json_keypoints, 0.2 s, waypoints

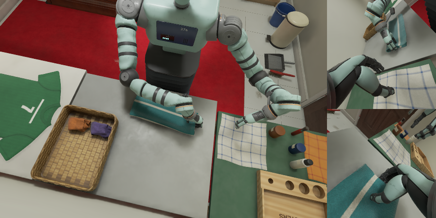R 434 178 15, -1 -10 -99, 12 99 -10, 33, tips 12 15 105, 18 63 105, 4 57 105. L 430 394 128, 1 0 -100, -49 87 0, 50, tips 12 -8 105, 18 -70 105, 4 -71 105. Base. Camera 793 36 883, -42 -3 -91, -19 98 6
{"right": {"points": [434.9, 191.0, 133.9, 430.4, 152.3, 17.4, 436.9, 204.6, 11.8], "thumb": [12.3, 14.7, 104.9], "index": [17.7, 63.1, 105.3], "middle": [3.7, 57.4, 105.1]}, "left": {"points": [429.3, 393.6, 248.2, 412.8, 424.2, 128.2, 447.1, 363.7, 128.2], "thumb": [12.5, -8.3, 104.6], "index": [18.0, -70.4, 105.4], "middle": [3.6, -70.5, 105.3]}, "base": [0.0, 0.0, 0.000]}

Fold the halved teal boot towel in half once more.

{"right": {"points": [435.7, 189.5, 130.3, 431.8, 154.6, 13.5, 437.1, 197.6, 8.6], "thumb": [12.3, 20.2, 104.4], "index": [17.7, 58.1, 105.3], "middle": [3.7, 52.4, 105.1]}, "left": {"points": [429.6, 393.9, 248.2, 413.1, 424.6, 128.2, 447.5, 363.8, 128.2], "thumb": [12.5, -7.9, 104.6], "index": [18.0, -70.6, 105.4], "middle": [3.6, -71.0, 105.1]}, "base": [0.0, 0.2, 0.000]}
